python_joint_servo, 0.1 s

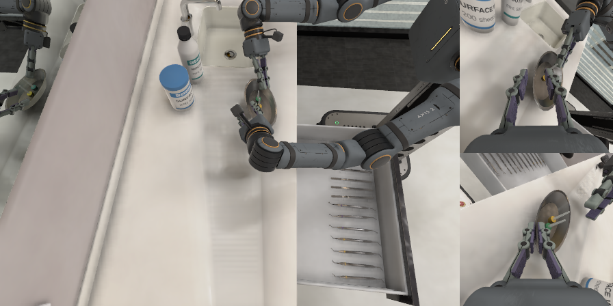R joints 67 -15 33 49 -101 57, 600 112 896, -28 76 -59, 62 61 49, 5. L joints 53 27 61 77 -103 144, 645 249 944, 22 -81 -55, -75 -50 44, 34. Torso joints 571. Camera 630 663 1653, 8 -36 -93, -99 -9 -5
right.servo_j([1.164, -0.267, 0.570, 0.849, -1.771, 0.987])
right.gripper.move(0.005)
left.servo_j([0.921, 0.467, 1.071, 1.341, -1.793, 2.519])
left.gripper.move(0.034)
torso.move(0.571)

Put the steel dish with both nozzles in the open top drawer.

right.servo_j([1.162, -0.267, 0.573, 0.852, -1.773, 0.987])
right.gripper.move(0.000)
left.servo_j([0.956, 0.464, 0.994, 1.335, -1.806, 2.516])
